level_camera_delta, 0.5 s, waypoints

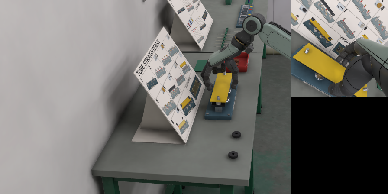R 196 828 1642, 0 100 -1, -97 1 25, 70, tips 19 12 149, 31 100 150, 8 100 150, -13 50 73. Base. Camera 1749, -5 46 89, 99 11 0

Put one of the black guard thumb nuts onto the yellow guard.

R499490500500500500501t500500500i500500500m500500500r500498507 B500500500
